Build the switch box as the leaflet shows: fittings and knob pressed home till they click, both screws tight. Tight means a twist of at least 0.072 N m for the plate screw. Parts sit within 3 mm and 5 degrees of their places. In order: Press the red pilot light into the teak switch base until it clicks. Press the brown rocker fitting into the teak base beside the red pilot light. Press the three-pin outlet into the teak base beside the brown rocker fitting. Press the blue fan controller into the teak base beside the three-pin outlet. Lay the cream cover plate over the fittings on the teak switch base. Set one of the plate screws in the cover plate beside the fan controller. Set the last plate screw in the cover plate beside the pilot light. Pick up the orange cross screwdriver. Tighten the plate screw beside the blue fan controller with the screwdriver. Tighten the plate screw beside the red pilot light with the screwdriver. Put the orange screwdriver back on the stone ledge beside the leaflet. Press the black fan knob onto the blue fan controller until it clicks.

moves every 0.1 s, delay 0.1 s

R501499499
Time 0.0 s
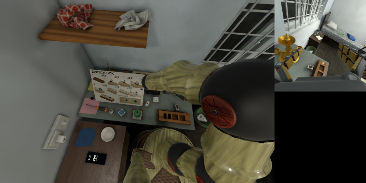C563 R576645326591541502521458412132e536534265

B498499506
B492496520
B485491538
B479488552
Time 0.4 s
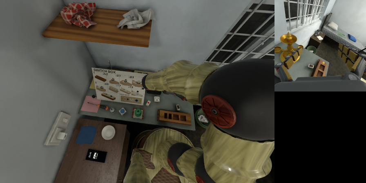C563 R576645326591541502521458412132e537534264

R501497495 B477487558
B478488554
B483490543
B490494525
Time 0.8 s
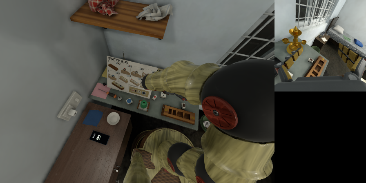C563 R576644327591541503521458412132e537534267

hold
hold
hold
hold
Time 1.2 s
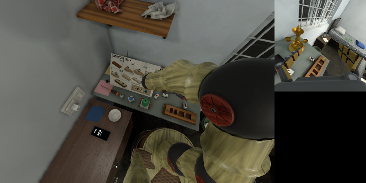C563 R576645327591541502521458412132e536534265

hold
hold
hold
hold
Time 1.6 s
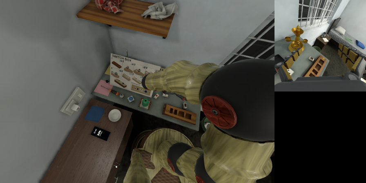C563 R576645326591541502521458412132e536534265

hold
R501504498e499506502
R501511498e499513502
R501517498e499519501
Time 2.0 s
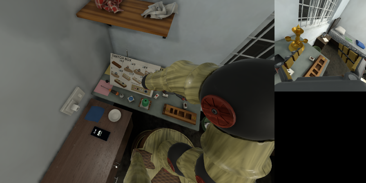C563 R576645326591541502521458412132e536533265

R501515499e500519501
R501509499e500512501
hold
hold
